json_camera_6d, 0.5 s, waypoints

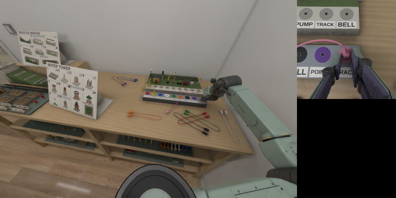R 385 -8 688, 8 25 96, 99 11 -12, 18. Base. Camera 532, 0 -73 -68
{"arm": {"position": [0.385, -0.008, 0.688], "rotation": [0.136, -0.961, 0.239, 0.987, 0.111, -0.115], "gripper": 0.018}, "base": [0.000, 0.000, 0.000]}

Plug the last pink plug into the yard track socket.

{"arm": {"position": [0.352, -0.038, 0.629], "rotation": [0.220, -0.919, 0.329, 0.967, 0.161, -0.197], "gripper": 0.018}, "base": [0.000, 0.000, 0.000]}
